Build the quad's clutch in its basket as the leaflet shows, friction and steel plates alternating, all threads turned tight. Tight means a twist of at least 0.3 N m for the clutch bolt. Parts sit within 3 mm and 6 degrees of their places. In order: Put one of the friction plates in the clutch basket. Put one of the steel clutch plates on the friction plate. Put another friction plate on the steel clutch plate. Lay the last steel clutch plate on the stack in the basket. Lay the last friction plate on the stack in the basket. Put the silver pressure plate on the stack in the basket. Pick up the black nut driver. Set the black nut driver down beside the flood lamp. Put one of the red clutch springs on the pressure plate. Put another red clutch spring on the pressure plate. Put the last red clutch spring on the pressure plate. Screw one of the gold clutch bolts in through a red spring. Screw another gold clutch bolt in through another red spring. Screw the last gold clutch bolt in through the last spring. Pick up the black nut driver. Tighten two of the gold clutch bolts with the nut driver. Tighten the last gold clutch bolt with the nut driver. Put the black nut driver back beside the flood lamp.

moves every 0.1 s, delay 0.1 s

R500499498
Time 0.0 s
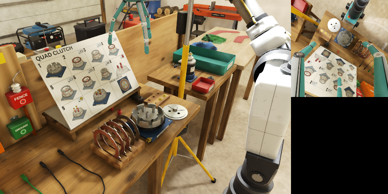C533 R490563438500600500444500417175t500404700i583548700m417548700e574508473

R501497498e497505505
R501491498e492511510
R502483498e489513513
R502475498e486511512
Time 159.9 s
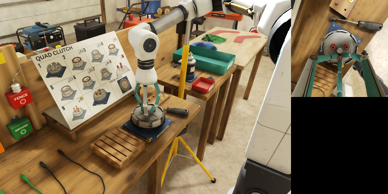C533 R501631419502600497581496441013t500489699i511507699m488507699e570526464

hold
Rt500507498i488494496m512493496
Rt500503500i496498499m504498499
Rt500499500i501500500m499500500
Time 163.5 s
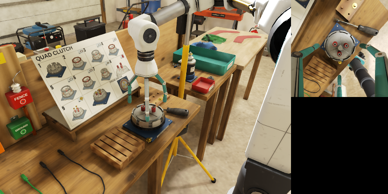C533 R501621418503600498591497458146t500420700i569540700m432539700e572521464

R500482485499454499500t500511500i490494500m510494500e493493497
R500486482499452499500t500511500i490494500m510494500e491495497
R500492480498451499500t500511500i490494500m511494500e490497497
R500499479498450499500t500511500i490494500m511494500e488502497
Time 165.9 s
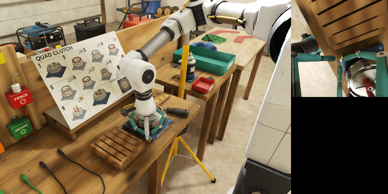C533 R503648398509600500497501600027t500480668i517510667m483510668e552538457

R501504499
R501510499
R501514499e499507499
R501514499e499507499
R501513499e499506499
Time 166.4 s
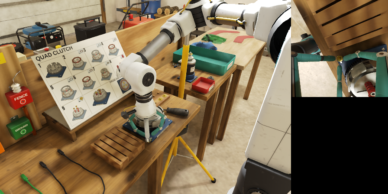C533 R503652398509600500497501600027t500480668i517510667m483510668e551540456

R501511499e500504500
Re501504500
hold
hold
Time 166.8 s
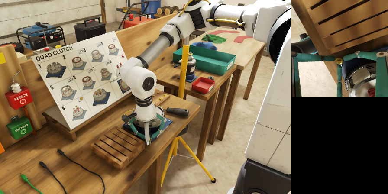C533 R504655398509600500497501600027t500480668i517510667m483510668e551541456

R501500499
hold
Rt500505500i496498500m504497500
hold
Rt500505500i496498500m504497500
Rt500505500i496498500m505498500
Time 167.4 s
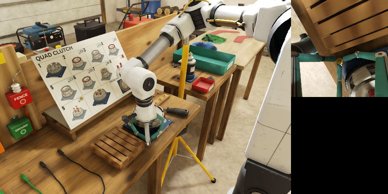C533 R504655398509600500497501600019t500485668i514508667m486508668e551541456

Rt500503498i497498498m504498498
Rt500503497i495497497m505497496
hold
Rm504498498
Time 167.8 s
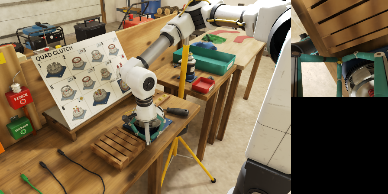C533 R504655398509600500497501600015t500487666i513507666m488507667e551541456

Rt500503499
Ri497498499
hold
hold
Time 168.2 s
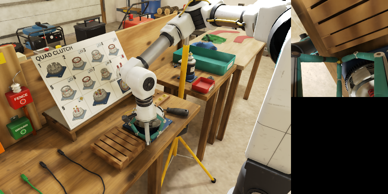C533 R504655398509600500497501600015t500487666i513507666m488506667e551541456

R500489498500499500500t500504497i495497498m505497497
R500478499500498500500
R499467500500492501500t500505497i494496497m507496497
R499461502499485501500
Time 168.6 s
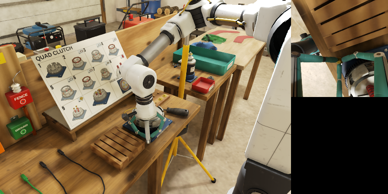C533 R504650398509600500495501600015t500487666i512507666m488507667e552538457

R498459506499475501500t500507496i492495496m508495495
R497458511498466502500
R497460516498460502500t500506497i493496496m507496495
R496463520498458502500t500505498i495496497m506496496
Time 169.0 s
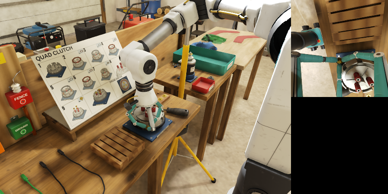C533 R503639401507600500469502595014t500487666i512507666m488507667e554533458

R495468523498457502500t500506497i494496496m507495495
R495473526499456501500i493495496m508495495e521482507
R495478529499456501500t500507496i492495496m509495494
R495482532500456502500
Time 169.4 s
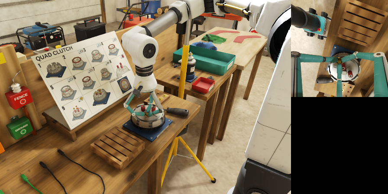C533 R501628410504600501425502566014t500487666i512507666m488506667e563525461

R494487535500456502500
R494493538500457502500
R494501537500460501500
R495509533500466501500
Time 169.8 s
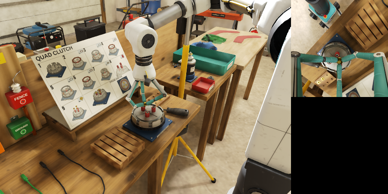C533 R499625422501600502403501525014t500487666i512507666m488507667e570524463

R496515524501475501500
R497517516501483501500
R499513508t500506497i494496497m507495495
Rt500504498i496497498m506496496
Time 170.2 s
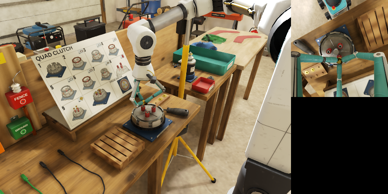C533 R497631429500600502400500502014t500487666i512507666m488507667e572527464

R500502500
hold
hold
hold
R499500499502499498500
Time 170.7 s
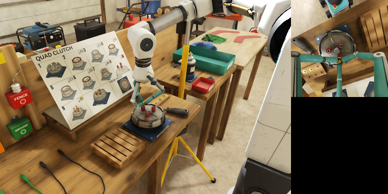C533 R497631429500600503400500501014t500487666i512507666m488506667e572528464

R499501500503499496500e488496496
R498503500
R499504500
R500505499
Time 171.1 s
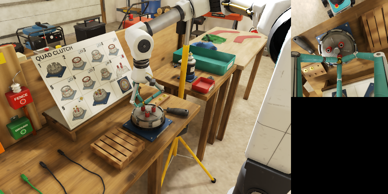C533 R497632430503600505400503500014t500487666i512507666m488506667e568527463

R501505499
R501504498
hold
hold
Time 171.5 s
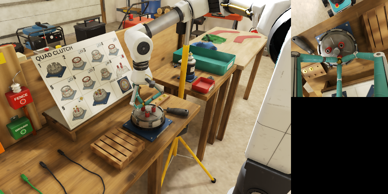C533 R497634430503600505400503500014t500487666i512507666m488506667e568527463

hold
R500500498499500501500m505496496
R500501498497500502500i497497499m504496497
R501502498496500503500
R501502498496504503500t500503499i498497499
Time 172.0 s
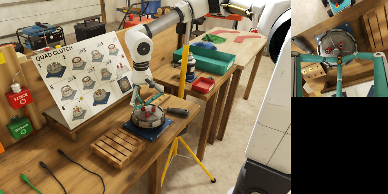C533 R497635430502600504400502500014t500487666i512507667m488506667e570528464

R501501498498525503500
R501501498499548502500
R501501497500568501500i497497497e503502501
R501501497500577500500t500504499i496496497m505496497
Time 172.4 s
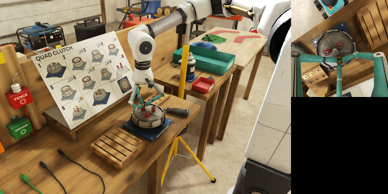C533 R497635430500600501404500529015t500487666i512507667m488506666e572529464

R500501497500580500500t500503499
R500501497500581500500
R500501497501582500500e500503500
R500501498501582500500
